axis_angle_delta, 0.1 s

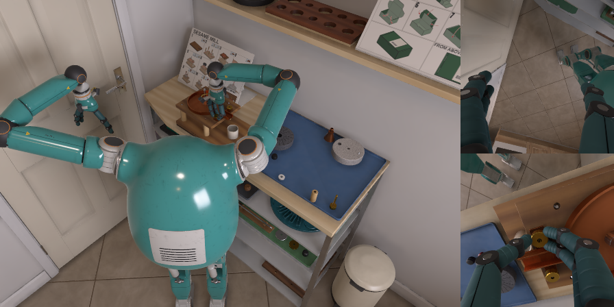R 431 -98 147, 0 1 -100, 82 57 1, 15, tips 0 -15 144, 12 17 146, -12 17 146. L 251 378 239, 0 -1 -100, -35 -94 1, 126, tips 0 75 145, 12 -74 147, -12 -74 147. Base. Camera -796 -186 1198, 69 2 -73, 2 -100 0

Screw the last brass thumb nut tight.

right position: 0.0 0.1 0.1; rotation: 0.00 0.00 -1.00 28.8; gripper: 0.0; thumb: 0.0 1.8 -0.8; index: 0.0 -1.5 -0.6; middle: 0.0 -1.5 -0.6
left position: 0.0 0.0 0.0
